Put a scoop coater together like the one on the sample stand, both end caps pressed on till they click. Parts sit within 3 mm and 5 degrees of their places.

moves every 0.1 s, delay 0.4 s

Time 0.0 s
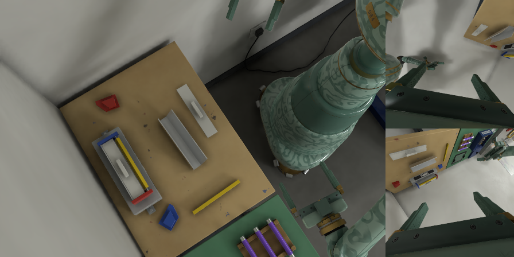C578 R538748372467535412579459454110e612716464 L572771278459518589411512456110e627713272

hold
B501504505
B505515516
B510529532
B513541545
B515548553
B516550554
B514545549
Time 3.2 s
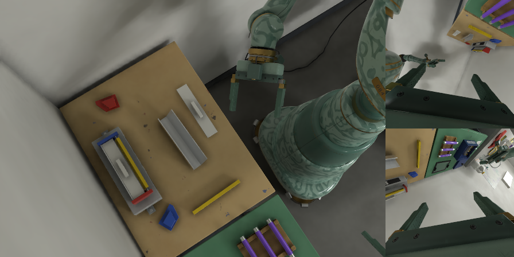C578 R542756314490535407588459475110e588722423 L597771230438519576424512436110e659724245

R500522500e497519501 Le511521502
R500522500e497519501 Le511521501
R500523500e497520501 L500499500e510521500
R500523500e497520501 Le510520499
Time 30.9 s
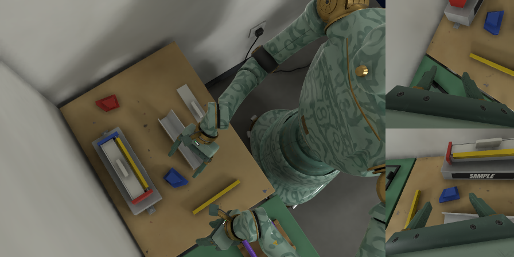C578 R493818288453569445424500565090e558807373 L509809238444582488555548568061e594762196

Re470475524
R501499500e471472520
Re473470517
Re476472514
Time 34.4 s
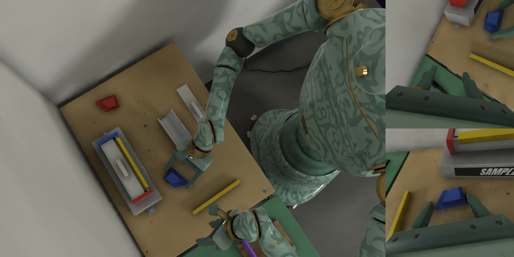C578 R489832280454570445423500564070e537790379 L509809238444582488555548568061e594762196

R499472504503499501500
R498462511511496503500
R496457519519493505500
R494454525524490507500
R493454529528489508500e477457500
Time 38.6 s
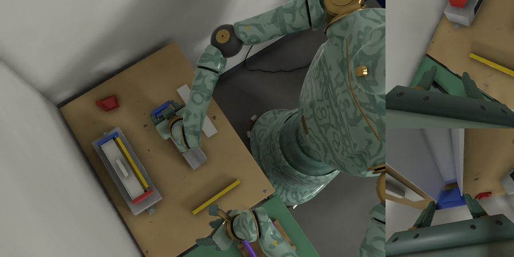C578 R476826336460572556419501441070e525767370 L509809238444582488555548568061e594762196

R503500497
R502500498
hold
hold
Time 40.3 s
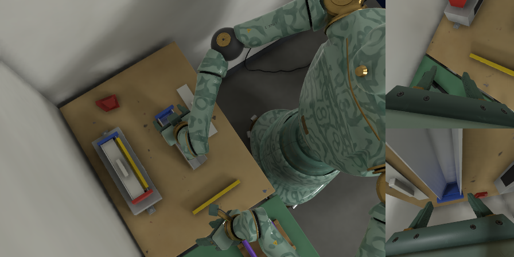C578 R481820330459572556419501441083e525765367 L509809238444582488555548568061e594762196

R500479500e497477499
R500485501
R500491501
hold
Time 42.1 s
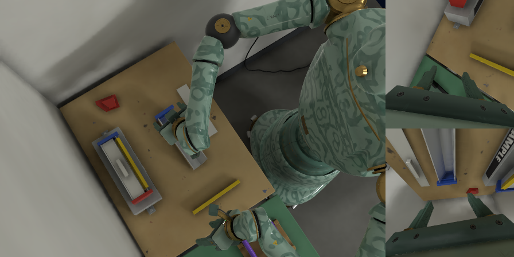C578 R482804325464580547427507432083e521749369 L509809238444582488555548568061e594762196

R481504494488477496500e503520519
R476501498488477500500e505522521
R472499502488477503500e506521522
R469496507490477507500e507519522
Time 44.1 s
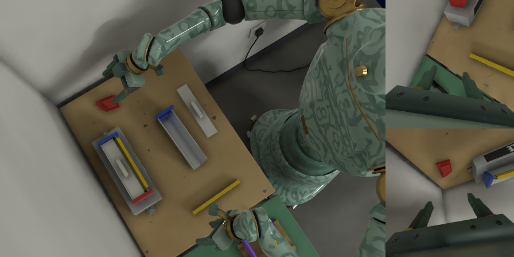C578 R437801346435571474537500407083e531777401 L509809238444582488555548568061e594762196

R501520500
R501528500
R501528500
R501526500
R501521500
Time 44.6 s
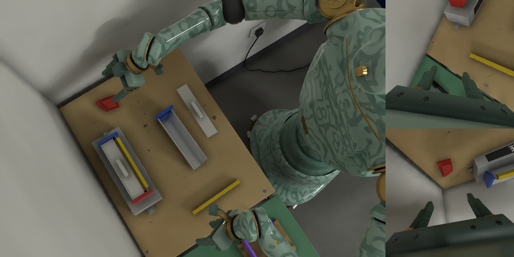C578 R437802346434571474537500407066e531778402 L509809238444582488555548568061e594762196

R501515500
R501510500
hold
R500501500
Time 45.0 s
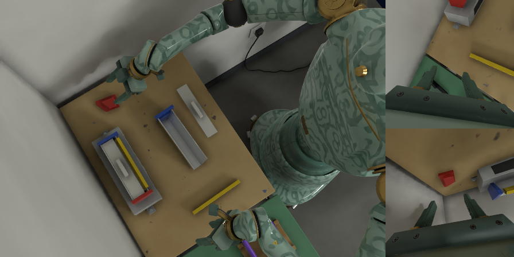C578 R437814346435571474537500407066e533782401 L509809238444582488555548568061e594762196

hold
hold
hold
hold
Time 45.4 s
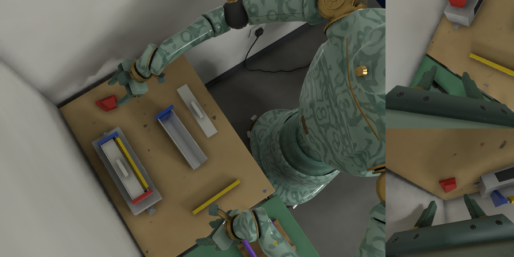C578 R438819346435571474537500407066e534783400 L509809238444582488555548568061e594762196

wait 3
R497508499
R494517496
R492522495
R490521495501499500500
R490518495
R490514495500500500500
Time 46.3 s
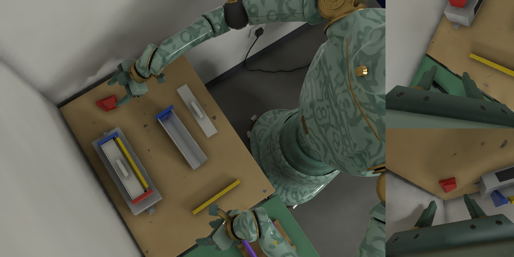C578 R437820346434571474537500407066e534783399 L509809238444582487555548568061e594762196

R492511496
R495506498
R497502499
hold
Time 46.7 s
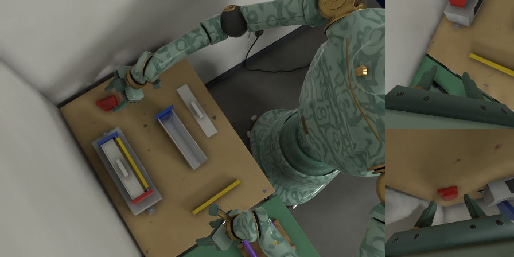C578 R433829344435571474538501408066e532783392 L509809238444582487555548568061e594762196

hold
hold
R501500501500500500475
hold
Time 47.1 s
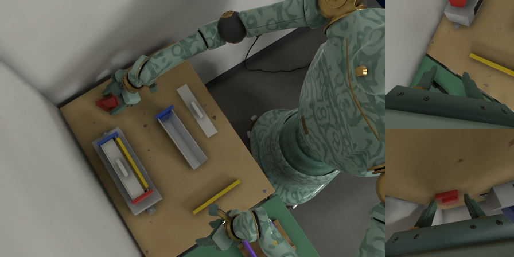C578 R430832343435571474538501408066e531781387 L509809238444582488555548568061e594762196

hold
hold
R501492501500501500500
R503478502500503499495
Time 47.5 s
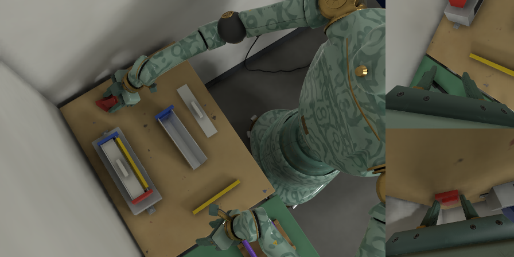C578 R430832343435571474538501408045e531781387 L509809238444582488555548568061e594762196

R511472507500511496500
R524477514499522492500
R533485521499531490500e511515506
R536489523500535490500
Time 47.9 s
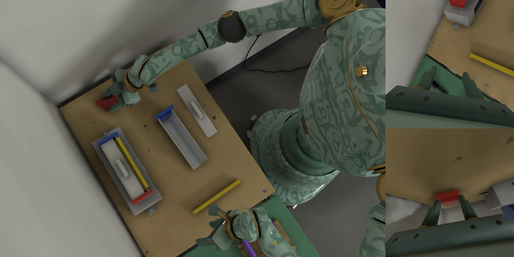C578 R430830343435571474537500407045e531781388 L509809238444582488555548568061e594762196

R537493523501536491500
R537497523501537493500
R538499523502538495500
R538501522504537497500
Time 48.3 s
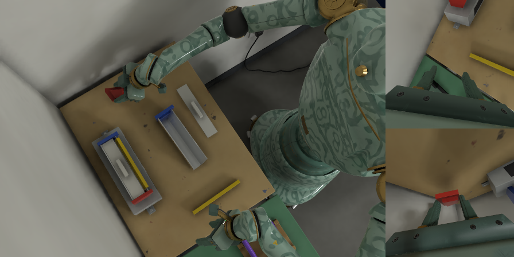C578 R441822349438578495504497400045e533784393 L509809238444582487555548568061e594762196

R538504522505537500500
R538508522507536503500
R538512522508535505500
R537515520508534506500
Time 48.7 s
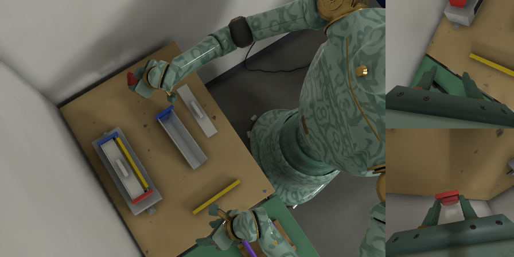C578 R456820359451583526452500412045e538791388 L509809238444582488555548568061e594762196

R532516516507529505500
R525517512506521503500
R517517508504513502500
R508515504502507501500
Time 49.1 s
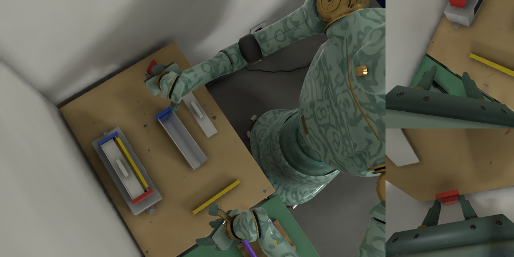C578 R471824369467577555415502447045e546799378 L509809238444582488555548568061e594762196

R502510501
hold
R501501499
hold
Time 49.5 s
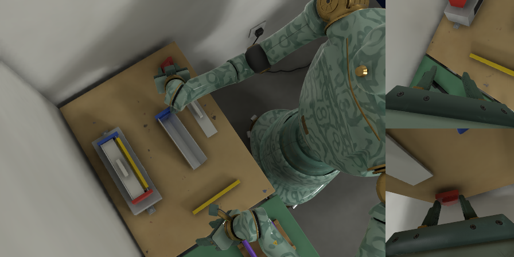C578 R480830374480571567404500472045e553803372 L509809238444582488555548568061e594762196

hold
R500501500500500500516 L500500500499500500460
L500500500499500500460
L500499500500500500460
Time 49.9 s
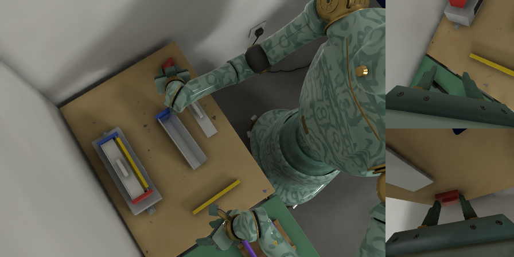C578 R480832374481571568404500473045e553803371 L509809238444582488555548568061e594762196

L501499500500499500479
hold
L501500501500500500500
R500493500
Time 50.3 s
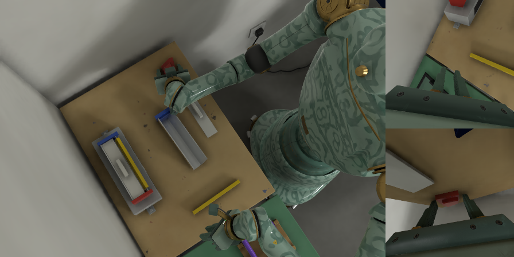C578 R480833374481571568404501473061e553803371 L509809238444582487555549567021e594762196

R501481500 L500499500
R501469500
R501460500
R500457500500500500500e498493479
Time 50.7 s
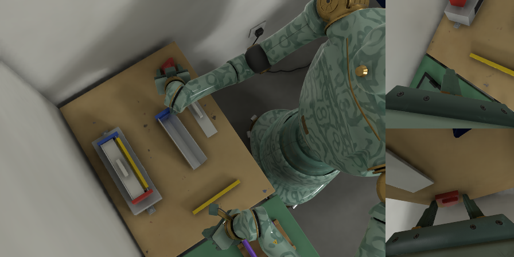C578 R480832374481571568404501473061e553803371 L509809238444582487555549568000e594762196

R500458500e497491476
R501464500
R501470501
R501477501
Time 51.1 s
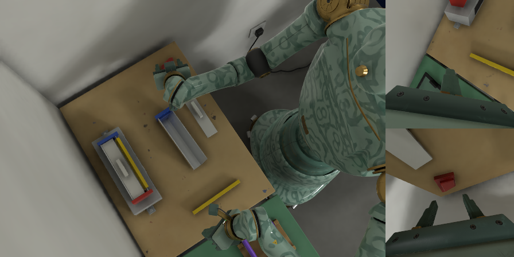C578 R480818374481571568404500473061e552802368 L509809238444582487555549568000e594762196

R501483500e498494489
R500490500
R500496500
hold
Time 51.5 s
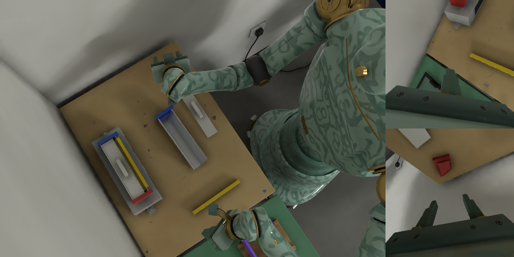C578 R480804374481571567404500473061e551798360 L509809238444582487555549568000e594762196

hold
hold
R500499500
R496499497499500503500
R487497491495500512500
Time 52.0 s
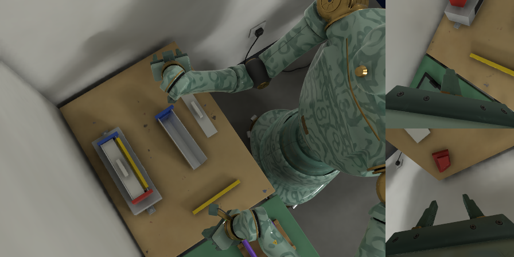C578 R480801374481571568404500473061e550797357 L509809238444582487555549568000e594762196

R475494481489501523500e494500513
R465491469483500531500e490499520
R461489456476499536500e488499526
R462489443468497537500e487498531
R470493434463495532500e487497534
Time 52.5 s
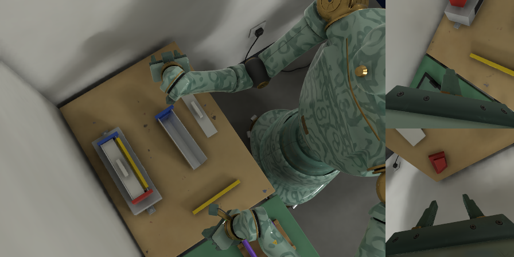C578 R478800372476571566404492473061e550797358 L509809237444582487555549568000e594762196

R482499431460493524500e489496535
R495506434460493515500e491495534
R506512444464493507500e493495531
R512515455470494501500e494495527
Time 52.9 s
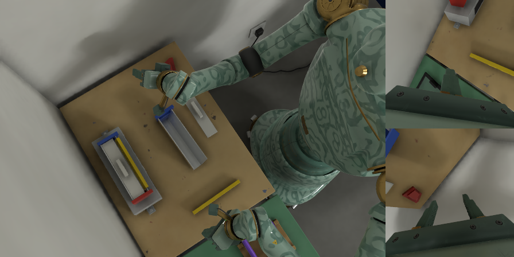C578 R464797357445570546417447482061e545796368 L509809238444582487555549568000e594762196

R512513470479496498500e496496520
R508508484488497497500e498497512
R504503494495498498500e499499506
hold
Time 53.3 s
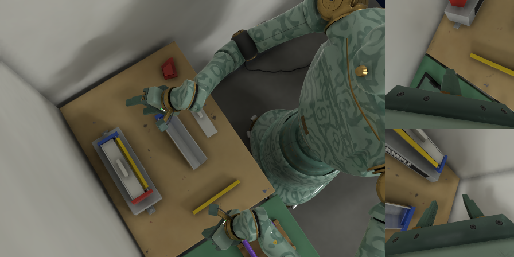C578 R458798329423564503437423514061e541794380 L509809237444582487555549568000e594762196

hold
hold
R506502512495504499529
R512506524490508497500
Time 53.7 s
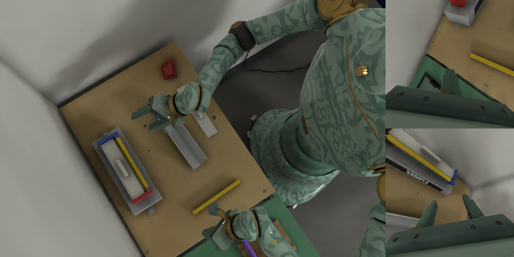C578 R463802319425564483434431530061e539793386 L509809238444582487555549568000e594762196

R517510535486511496500
R520511541484514495500
R522513543483515495500
R522513544483516494500
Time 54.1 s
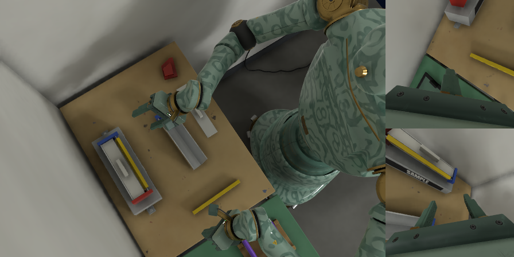C578 R463803320425564483435432534065e540794387 L509809237444582487555549568000e594762196

R522513545483516494500
R522513545483516494500
R522513544483516495500
R521512543483515495500
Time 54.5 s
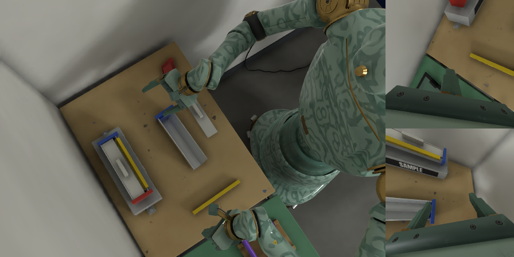C578 R471807336426565482439447559090e551802399 L509809238444582487555549568000e594762196

R520511540485514495500
R518511536486513495500
R515509530489511495500
R512507524491509496500
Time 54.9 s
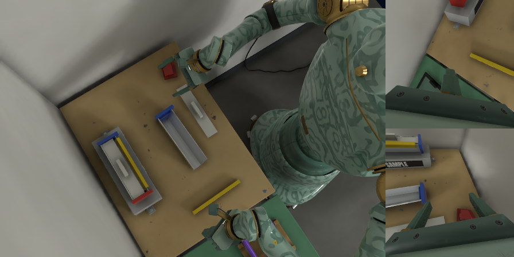C578 R481813355428567482452471583090e567807411 L509809238444582487555549568000e594762196

R508505518494507498500
R506504513496505499500
R503501506498502499500
R501500502
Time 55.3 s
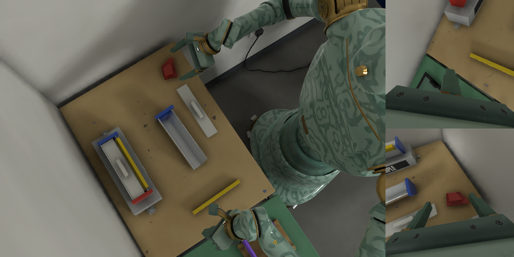C578 R488817371430569481468492594090e580807420 L509809238444582487555549568000e594762196

hold
hold
hold
hold
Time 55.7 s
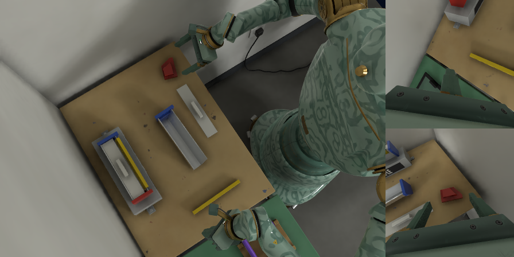C578 R491819377430569482474500597090e586807423 L509809238444582487555549568000e594762196

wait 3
R495512499
R490523498
R487526497500499500500
R486523497
R487517497
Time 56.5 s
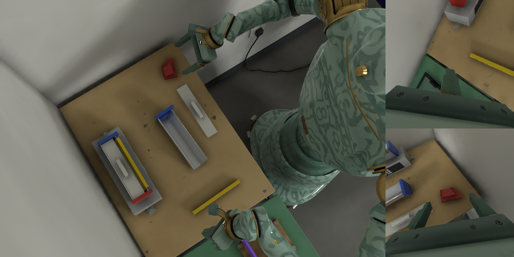C578 R491819377430569482474500597090e585807423 L509809238444582487555549568000e594762196

R491511497
R495505498
hold
hold
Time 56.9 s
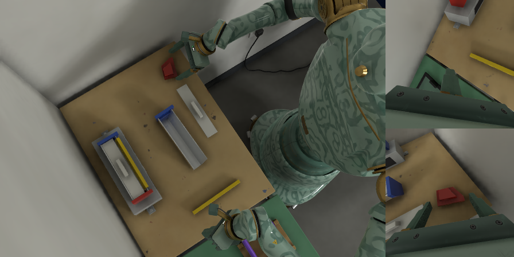C578 R485830375431570481473500596090e584808421 L509809238444582487555549568000e593762196

hold
R501500501500500500475
hold
hold
hold
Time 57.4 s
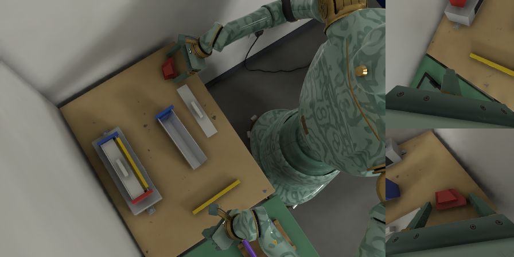C578 R483832375431569481473500596090e583809419 L509809238444582487555549568000e594762196

R500491499500500499500
R501477498499500499500
R502464492496502497500
R505456483493503493500
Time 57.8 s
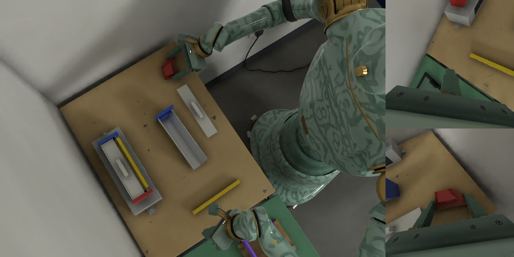C578 R483832375431569481473500596070e583808419 L509809238444582487555549568000e594762196

R507453475490504489500
R508453471488505487500
R510456465486507484500e454489475
R512461459485509480500e451484475
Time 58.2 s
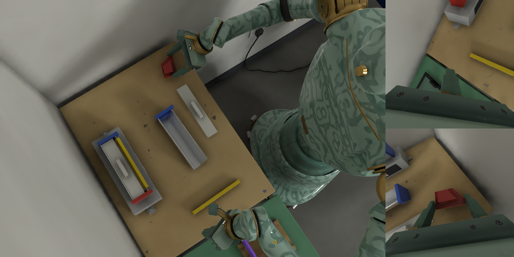C578 R483822372433571479475505597070e580808419 L509809238444582487555549568000e593762196

R514471453484510477500
R516483446483511474500
R517493443483513471500
R518497442484514469500e472482476
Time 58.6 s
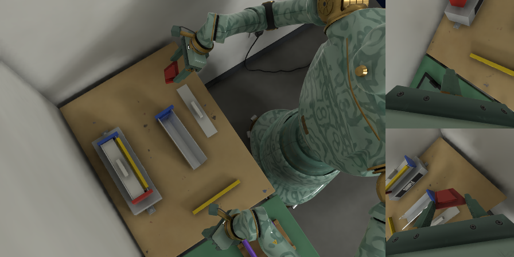C578 R487805361444578472485523596070e564806410 L509809238444582487555549568000e594762196

R519499442486514468500e477485472
R519499442489514468500e480486469
R519501442491514467500e484488466
R519506442493514467500e491492463
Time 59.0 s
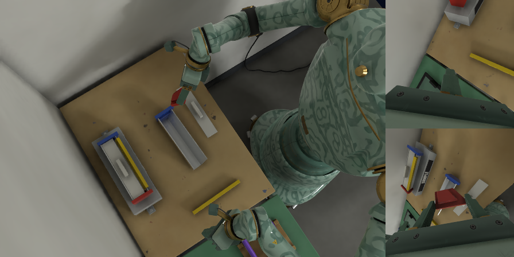C578 R494797337473588460519546587070e547797401 L509809238444582487555549568000e593762196

R517515447495513468500e499498463
R515526453497511471500e506504464
R514534458498510475500e511508465
R512538464500508479500e512507468
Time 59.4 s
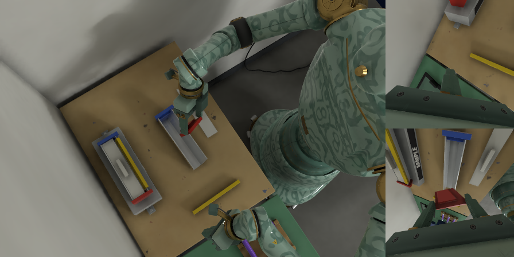C578 R501797316502587451552541575070e538791388 L509809238444582487555549568000e593762196

R510537471501506483500
R508533479500505487500
R505526488500504492500
R502519495
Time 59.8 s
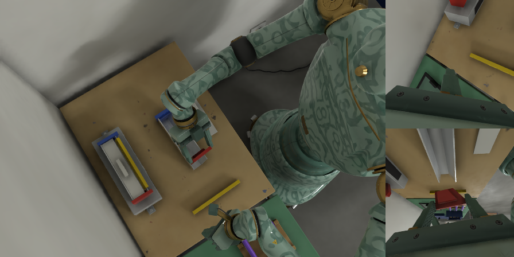C578 R508809294531577445577514562070e539792373 L509809238444582487555549568000e593762196

R501512499
R501506500
hold
hold
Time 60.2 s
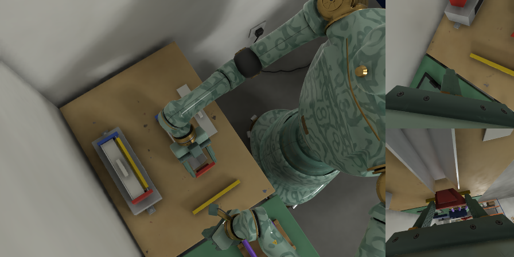C578 R511821287540572444582500558070e543793364 L509809238444582487555549568000e593762196

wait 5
R499502502
R499505505499499500500
R498505506
R497503506
